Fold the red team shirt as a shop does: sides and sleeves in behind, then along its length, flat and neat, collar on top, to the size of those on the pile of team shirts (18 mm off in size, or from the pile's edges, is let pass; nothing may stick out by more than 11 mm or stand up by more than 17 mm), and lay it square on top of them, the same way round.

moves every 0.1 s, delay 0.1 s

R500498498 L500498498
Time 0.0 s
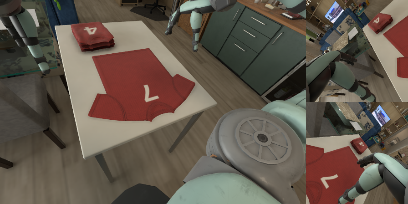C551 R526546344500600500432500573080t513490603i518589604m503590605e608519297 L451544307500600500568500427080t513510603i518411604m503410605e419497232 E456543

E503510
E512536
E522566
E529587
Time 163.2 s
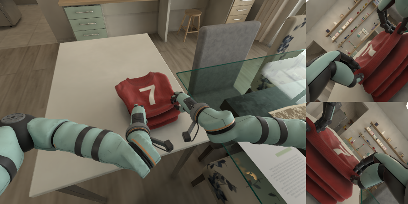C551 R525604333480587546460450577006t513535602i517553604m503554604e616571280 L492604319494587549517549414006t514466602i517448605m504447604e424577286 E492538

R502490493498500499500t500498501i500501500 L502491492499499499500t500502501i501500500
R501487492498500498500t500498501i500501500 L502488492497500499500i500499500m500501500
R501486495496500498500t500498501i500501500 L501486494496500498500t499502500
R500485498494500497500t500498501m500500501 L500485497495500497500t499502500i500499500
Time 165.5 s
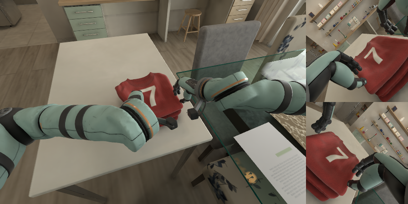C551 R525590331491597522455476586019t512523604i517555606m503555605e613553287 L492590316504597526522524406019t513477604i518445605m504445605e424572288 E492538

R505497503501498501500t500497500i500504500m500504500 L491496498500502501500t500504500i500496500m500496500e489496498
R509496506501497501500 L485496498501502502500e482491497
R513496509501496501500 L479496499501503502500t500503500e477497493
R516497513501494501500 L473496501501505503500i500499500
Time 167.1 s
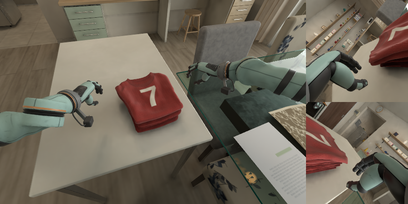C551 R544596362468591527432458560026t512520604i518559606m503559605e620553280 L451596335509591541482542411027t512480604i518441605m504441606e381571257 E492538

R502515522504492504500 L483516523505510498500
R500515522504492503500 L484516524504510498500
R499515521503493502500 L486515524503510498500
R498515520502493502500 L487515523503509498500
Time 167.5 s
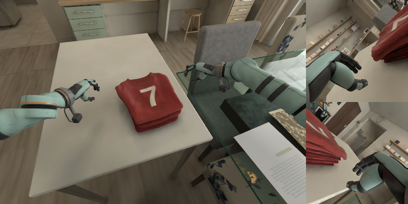C551 R544603373459587526428451549026t512520604i518559606m503559605e612570285 L444604345517588545469548418027t512480604i518441605m504441606e378571253 E492538

R497514519502493502500 L488515522502508498500
R497513515502494502500 L491513519502507499500
R497510512502496501500 L494509515502506499500
R498506508501497501500 L496505510501504499500
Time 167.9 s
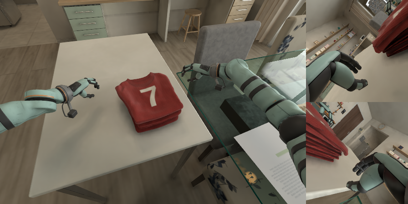C551 R543611381453585524425448539026t512520604i518559606m503559605e597579293 L439611355525586545459552425027t512480604i518441605m504441606e380567258 E492538

R499503504 L497502506501503499500
L499501502
hold
R500498499 L500498499
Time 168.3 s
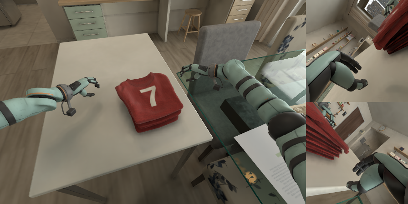C551 R543612383453585524424447538026t512520604i518559606m503559605e594579294 L439612357527585545458553426027t512480604i518441605m504441606e381565260 E492538

hold
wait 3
L501499499
R501498498
hold
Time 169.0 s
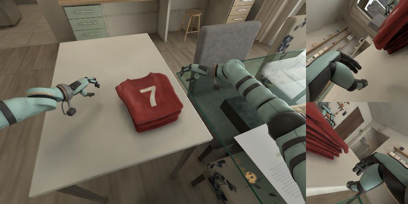C551 R543612383453585524424447538026t512520604i518559606m503559605e594579294 L439612358527585545458553426027t512480604i518441605m504441606e381565260 E492538

L501498499
hold
hold
B504499503
B515498512
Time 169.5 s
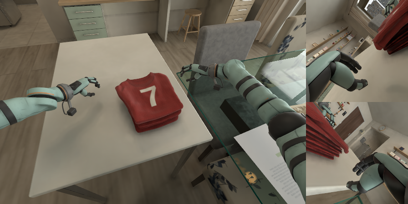C551 R543612383453585524424447538026t512520604i518559606m503559605e594579295 L439612358527585546458553426027t512480604i518441605m504441606e381565261 E492538

B528496522
B537495528
B538495529
B530496524
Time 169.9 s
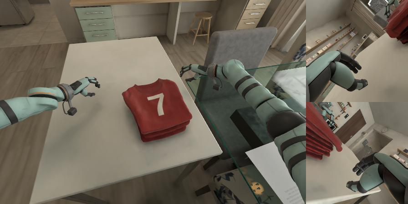C551 R543613383453585523424447539026t512520604i518559606m503559605e593579294 L439613358527585545458552426027t512480604i518441605m504441606e382565260 E492538

B516498513
hold
hold
hold
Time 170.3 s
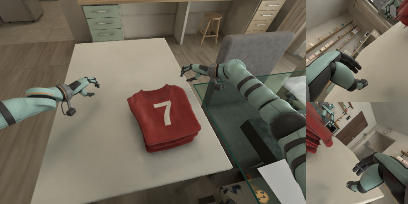C551 R543611383453585524424447538026t512520604i518559606m503559605e595579294 L439611357527585546458553426027t512480604i518441605m504441606e381565260 E492538

hold
hold
R499499500
L500497497
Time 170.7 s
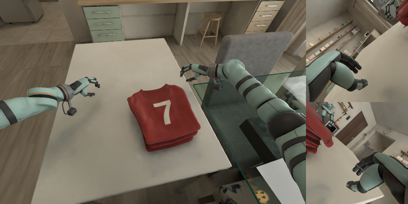C551 R543612383453585523424447539026t512520604i518559606m503559605e594579294 L439612358527585545458552426027t512480604i518441605m504441606e382565260 E492538

hold
hold
R500497499499501499500 L502498499499499500500t500501500i500499500m500499500
R499496498499502498500t500499500i500501500m500501500 L504496499498498501500t500503500i500497500m500498500
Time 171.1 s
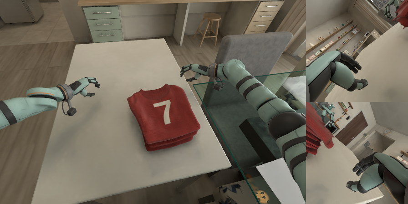C551 R543612383453585523424448539026t512520604i518559606m503559605e594579294 L439612358526585545458552426027t512480604i518441605m504441606e381565260 E492538

R500493497498503496500 L506493498496496502500
R501491496496504495500 L508491497494495503500
R499489495495506493500 L511489496492494503500
R499488495495507492500 L514488496490492504500
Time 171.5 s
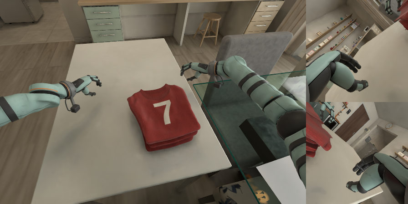C551 R543610382460589522423454545027t512520604i518560606m503560605e598576294 L441609357521589540461545420031t512483604i518438605m504439606e382564262 E492538

R499487495494507491500 L515487496489491505500
R499488495493508491500 L516487497489491505500
R499488495494508491500 L515489497489491505500
R499489494494508490500 L516490496488490504500
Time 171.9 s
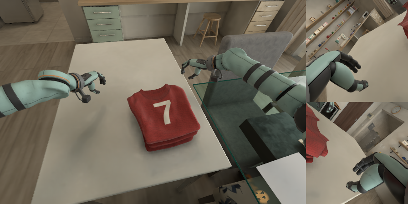C551 R543605380475595517424470558028t512519604i518560606m503560605e602566294 L448605356510596527471529409032t512483604i518438605m504439606e385559267 E492538

R499491494492508490500 L516490497488490503500
R499492494491509491500 L515492497487490502500
R498492494490509492500 L515493497486490501500
R498492495489509493500 L515493497486490499500
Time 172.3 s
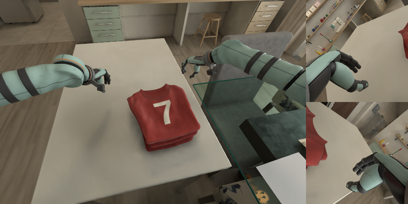C551 R543602378490599508430488570028t512519604i518560606m503560605e602556296 L454602354504600509485509402032t512483604i518438605m504439606e393554275 E492538

R497492494488509493500 L514493498486490499500
R497493494488509492500 L514494498486489499500
R497493494488509492500 L515494497486489499500
R496494493488509492500 L515494497486490499500
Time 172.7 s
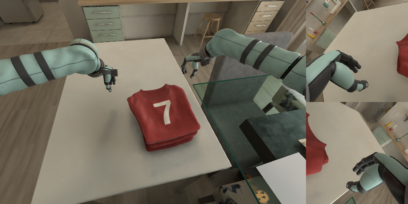C551 R543600375501600490440509579028t512519604i518560606m503560605e598550300 L461600353506599488501488401032t512483604i518438605m504439606e402549283 E492538

R496494493489509492500 L514495498486490499500
R495495493489509493500 L514496498487489499500
R495495493488509493500 L514496497487489499500
R495496493488509492500 L514496497486490499500
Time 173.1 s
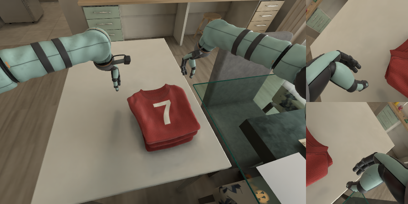C551 R541599372509595472454529584028t512519604i518560606m503560605e591545303 L468599352512594469516467407032t512483604i518438605m504439606e413545288 E492538

R494496493489509492500 L514497497487490499500
R494497493490508493500 L513497498488491499500
R495497493491506494500 L511498498490492499500
R496498494493505495500 L509498497492494499500
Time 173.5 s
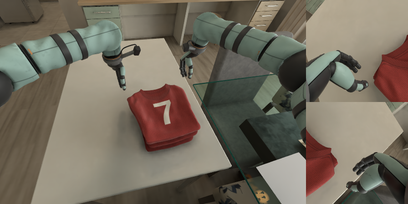C551 R539598369515587453470549582028t512519604i518560606m503560605e579542307 L475598351520585452529448420032t512483604i518438605m504439606e427544292 E492538

R498498495495504497500 L506498497494496500500
R499498496497503498500 L503498498497497500500
hold
hold
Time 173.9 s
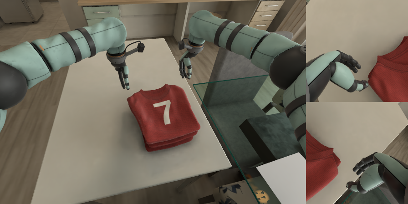C551 R539597367516584448475554580028t512519604i518560606m503560605e576542308 L477598350522582447532443425032t512483604i518438605m504439606e431544293 E492538

L500499498500500500500
hold
R499499498
R497499498 L499498498500499499500
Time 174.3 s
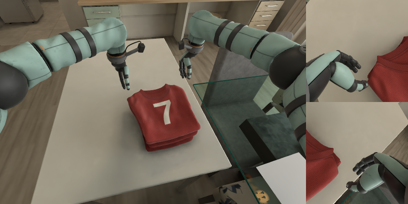C551 R538598367516584448475554580028t512519604i518560606m503560605e576542308 L477598350522582447532443425032t512483604i518438605m504439606e431544293 E492538

R495498498500501501500 L499498498501498498500
R493498498499502503500 L500499497502497498500
R491499498499503504500e491501503 L501500495502495497500
R488500498499504504500 L501501495502493496500
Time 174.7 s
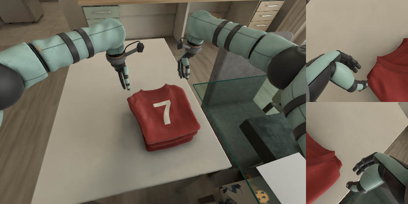C551 R536598367512584447475555580028t512519604i518560606m503560605e575542308 L477598350526582450534443425032t512483604i518438605m504439606e429544293 E492538

R486500497499505505500 L500502495503493495500
R487502496498505506500 L501504494503493494500
R489503497498505506500 L501504494503492494500
R490504497499505506500 L501505494503492495500
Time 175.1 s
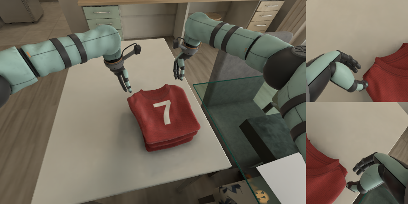C551 R530599367502583444477555580028t512519604i518560606m503560605e574543309 L478600348538582457538444426032t512483604i518438605m504439606e423545292 E492538

R491505497499505506500 L501507495503492495500
R493506496499504505500 L501508495502494496500
R494508496499503504500 L501509495501496497500
R496511497 L500510496
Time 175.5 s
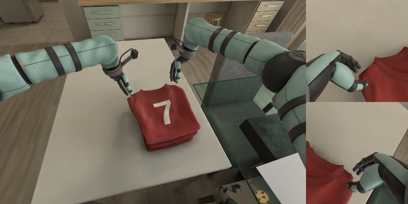C551 R526603366491581443478555581028t512519604i518560606m503560605e574546309 L479604346548580465542444429032t512483604i518438605m504439606e417548290 E492538

R497512497 L500510497
R498509497 L500508498
R499506497 L500504498
L500501498
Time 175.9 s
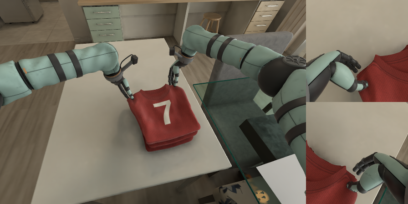C551 R525608365491581442478555581028t512519604i518560606m503560605e574549309 L479608346548580465542443429032t512483604i518438605m504439606e416550289 E492538

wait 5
L499498499
hold
hold
hold
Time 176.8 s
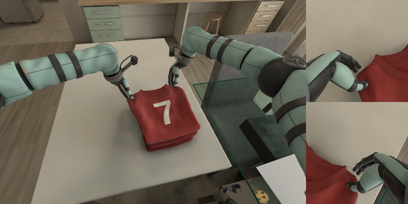C551 R525608365491581442478555581028t512519604i518560606m503560605e574549309 L479608346548580465542444429032t512483604i518438605m504439606e416551289 E492538

R500499497t501505500i500494500m500495500 L501499498t500494500i500506500m500506500
R500499496 L502499497501500500500
R500498496i500493500m500495500 L502498496i500506500m500506500
R501498496t500504500i500493500m500495500 L502498496t500496500i500506500m500506500
Rt500504500i500493500m500495500 Lt500496500i500506500m500506500
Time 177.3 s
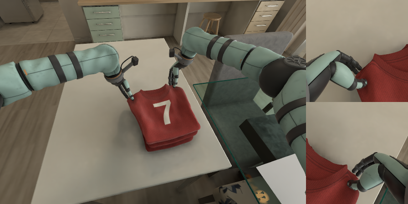C551 R525608365491581442478555581018t513524604i518554606m503556605e575549309 L480608345548580466542444428022t512478604i518444606m504444606e416550289 E492538

Rt500504500i500493499m500495500 Li500506500m500506500
Rt500504500i500493499m500495500 Lt500496500i500506500m500506500
Rt500504500i500494500m500495500 Lt500495500i500506500m500506500
Rt500504500i500495500m500495500 Lt500495500i500507499m500506499
